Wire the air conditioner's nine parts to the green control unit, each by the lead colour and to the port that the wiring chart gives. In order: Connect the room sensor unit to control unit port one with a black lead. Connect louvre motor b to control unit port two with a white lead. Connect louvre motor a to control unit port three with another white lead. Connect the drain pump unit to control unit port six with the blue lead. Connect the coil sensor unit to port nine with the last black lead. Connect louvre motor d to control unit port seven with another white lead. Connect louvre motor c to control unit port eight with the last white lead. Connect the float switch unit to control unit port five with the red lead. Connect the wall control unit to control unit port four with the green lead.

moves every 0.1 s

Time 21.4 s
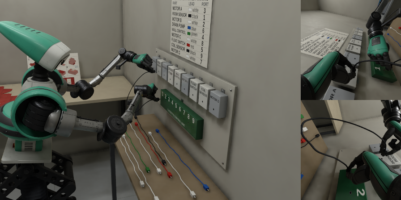C520 R507635627560568542471469591002t516535624i517558625m506545563r490543556l478542551e459626509 L500596646578561489473550582001t516464624i516441625m507455563r490457556l478458551e399626643

hold
hold
R502498500500505501500e501496501 L504500501500501500500
R504498501500508501500e502492502 L507500502
R504498501499506501500e502493503 L507500502
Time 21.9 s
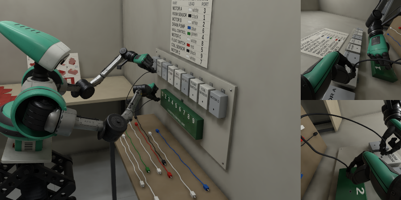C520 R508635627562568538478469593002t516535624i517558625m506545563r490543556l478542551e459625509 L502596647578561488473550583001t516464624i516440625m507455563r490457556l478458551e400625642

R503499501t506528487e501496502 L505500502
R503499501500501500500e502496501 L504500501
R503498501e502493500 L503499501
R503500500e503493499 L503499501
R503500500e503493499 L502499501
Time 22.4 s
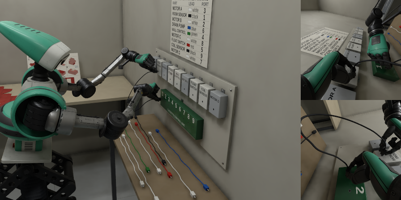C520 R510634628563569537479469593002t518535624i517559625m506545563r490543556l478542551e460622510 L504596648578561488473550583001t516464624i516440625m507455563r490457556l478458551e402623642

R504501500500499500500 L503501501500501499500
R504500500t503527488 L503500502
hold
hold
hold
